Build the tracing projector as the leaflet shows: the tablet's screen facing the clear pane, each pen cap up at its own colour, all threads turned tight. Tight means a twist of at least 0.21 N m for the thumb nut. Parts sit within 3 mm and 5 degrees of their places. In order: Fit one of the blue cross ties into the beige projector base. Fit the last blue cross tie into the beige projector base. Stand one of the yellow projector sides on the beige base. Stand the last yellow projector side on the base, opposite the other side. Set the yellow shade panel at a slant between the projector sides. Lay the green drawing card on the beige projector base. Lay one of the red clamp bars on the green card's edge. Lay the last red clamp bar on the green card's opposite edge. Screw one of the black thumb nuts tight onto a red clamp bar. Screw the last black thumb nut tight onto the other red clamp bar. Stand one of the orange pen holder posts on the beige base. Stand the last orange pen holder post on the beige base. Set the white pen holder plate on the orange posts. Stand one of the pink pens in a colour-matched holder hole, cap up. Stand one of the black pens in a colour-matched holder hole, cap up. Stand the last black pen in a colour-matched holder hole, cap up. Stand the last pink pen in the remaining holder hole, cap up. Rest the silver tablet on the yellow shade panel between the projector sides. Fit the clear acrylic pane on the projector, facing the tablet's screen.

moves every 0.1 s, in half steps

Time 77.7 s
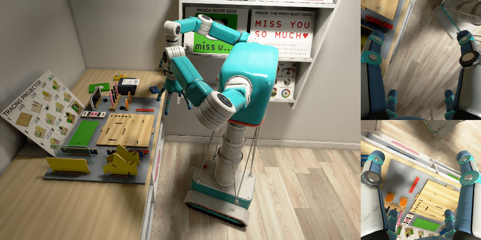C540 R494640535500600500463500407126t500427623i572500623m500572623r428500623e537598592 L498639446501600499537500593126t500573623i573500623m500427623r427500623e531601384

R502498500t500501500i499500500m500499500r501500500 L502498500
R502496500t500509500i491500500m500491500r509500500
R500494500t500512500i488500500m500488500r512500500
Rt500511500i489500500m500489500r511500500
R502496498t500508499i490500499m500490499r510500499
Rt500506500i489500500m500489500r511500500
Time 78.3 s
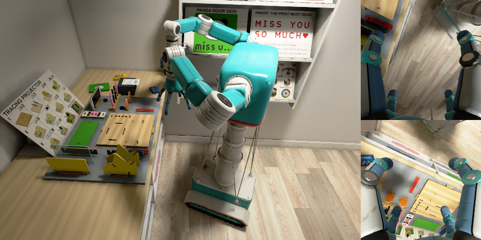C540 R494640535500600500463500407104t500441623i559500624m500559624r441500624e537598592 L498639446501600499537500593126t500573623i573500623m500427623r427500623e531600384

Rt500505500i489500500m500489500r511500500
Rt500506500i488500500m500488500r512500500
Rt500507500i489500500m500489500r511500500
Rt500508500i489500500m500489500r511500500
R502494498t500508500i488500500m500488500r512500500
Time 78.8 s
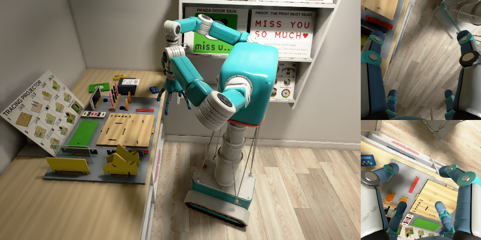C540 R494640535500600500463500407078t500451623i543500623m500543623r457500623e537598592 L498639446501600499537500593126t500573623i573500623m500427623r427500623e531600384

Rt500508500i488500500m500488500r512500500
Rt500509500i488500500m500488500r512500500
R502498500t500512500i487500500m500487500r513500500
Rt500512500i494500500m500494500r506500500
Rt500512500i494500500m500494500r506500500
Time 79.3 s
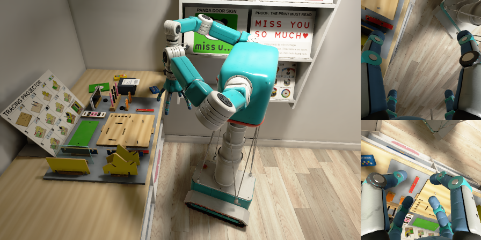C540 R494639535500600500463500407047t500466623i526500624m500526624r474500624e537598592 L498639446501600499537500593126t500573623i573500623m500427623r427500623e531600384

Rt500510499i498500499m500498499r502500499 B500500501
Rt500510496i482500493m500482493r518500493 B500500506
Rt500504500i498500500m500498500r502500500 B501500514
Rt500508497i488500495m500488495r512500495 B501500525
Rt500497502i506500503m500506503r494500503 L504496497 B501501534
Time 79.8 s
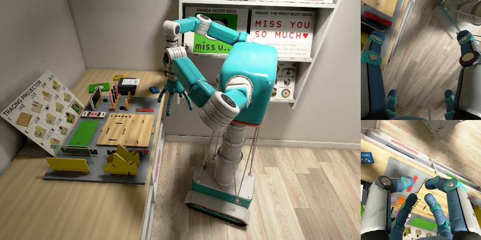C540 R493639532500600499467499406026t500478622i517500621m500517621r483500621e534598590 L500639443501600499534500594126t500573623i573500623m500427623r427500623e536600382

R502496496t500499501 B502502542
L500498498 B503503549
Ri504500501m500504501r496500501 B503504557
R502498498 B504506563
B504508565
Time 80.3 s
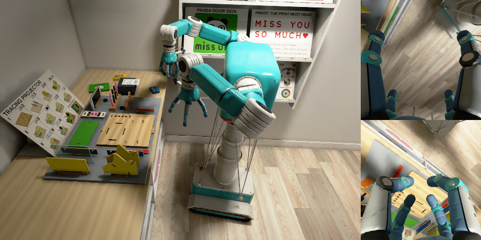C540 R491639513500600500486500401032t500477623i522500623m500522623r478500623e519598578 L515639428501600500514500599126t500573623i573500623m500427623r427500623e562601375

B504510566
B504512571
L502498500 B503514573
B503517571
R500498500 L502498500 B503520574
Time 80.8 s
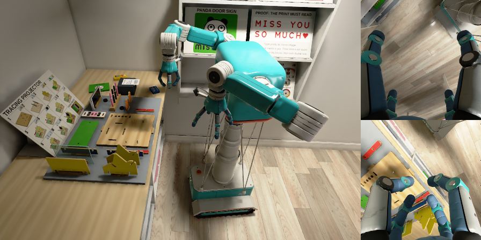C540 R492639487500600500514500401032t500477623i523500623m500523623r477500623e502598558 L540639412501600500486500599126t500573623i573500623m500427623r427500623e599601374

B504522576
B505524572
B506527569
B507529563
L500498498 B508531559
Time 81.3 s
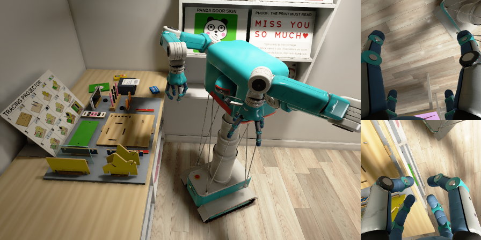C540 R502639461500600500543500410032t500477623i523500623m500523623r477500623e490598531 L570639404501600500457500590126t500573623i573500623m500427623r427500623e638601385

B508533551
L498498500 B508535540
B507537532
B507538525
R500498500 B506540517
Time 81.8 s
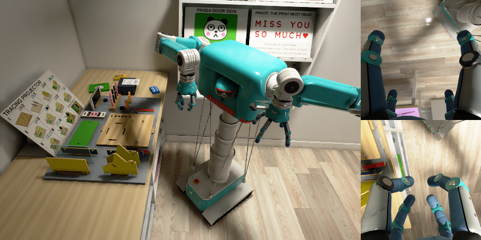C540 R513639444500600500561500421032t500477623i523500623m500523623r477500623e486598510 L591639402501600500439500579126t500573623i573500623m500427623r427500623e661601399

L500498498 B504541508
B503541502
L502496504 B502541502
B502542502
B502542511
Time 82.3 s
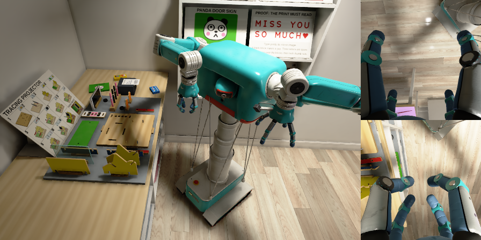C540 R513639441500600500564500423032t500477623i523500623m500523623r477500623e485598506 L593639402501600500436500577126t500573623i573500623m500427623r427500623e664601401

B503542525
B504543536
R504498498 B506544540
L500498498 B507546541
B508547547
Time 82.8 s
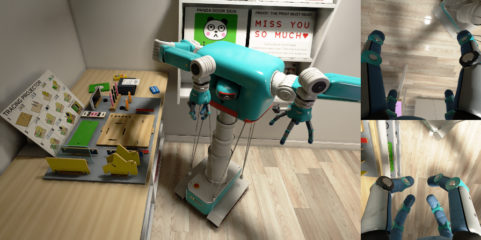C540 R526639428500600500577500436032t500477623i523500623m500523623r477500623e485598487 L611639404501600501423500564126t500573623i573500623m500427623r427500623e680601417

B509548552
B508550554
B508552555
L502498502 B509554555
B508556551
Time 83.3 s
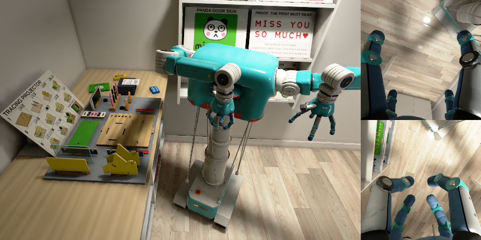C540 R546639413500600500591500459032t500477623i523500623m500523623r477500623e491598459 L635639413500600501409500541126t500573623i573500623m500427623r427500623e698601443

B507558544
B506560535
L500498500 B504562524
B502563514
L500498500 B501565502
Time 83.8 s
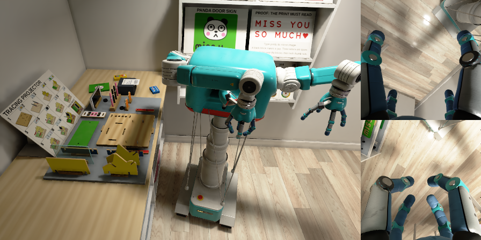C540 R562639404500600500597500477032t500477623i523500623m500523623r477500623e499598439 L649639422500600501403500523126t500573623i573500623m500427623r427500623e705601464

L498498500
B504566473
R498496504 B513566461
L498498496 B523564443
B532563423
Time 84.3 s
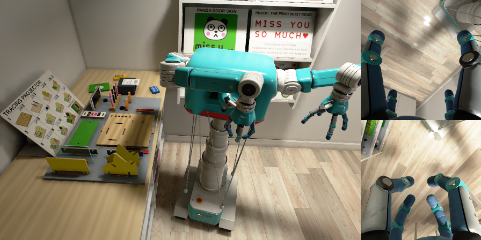C540 R557639398500600500597500474032t500477623i523500623m500523623r477500623e495598434 L644639412500600500403500526126t500573623i573500623m500427623r427500623e701601452

R495500495 L495498495 B538561410
L500498500 B543557401
R498498500 L498498498 B544554400
B543551402
B539548408
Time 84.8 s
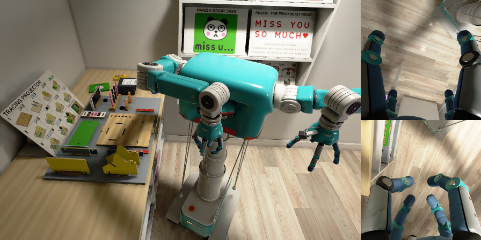C540 R525639381500600500588500452032t500477623i523500623m500523623r477500623e474598431 L614639374501600501412500548126t500573623i573500623m500427623r427500623e679600399

B532545420
B523543436
L505496507 B513541452
hold
L505496507
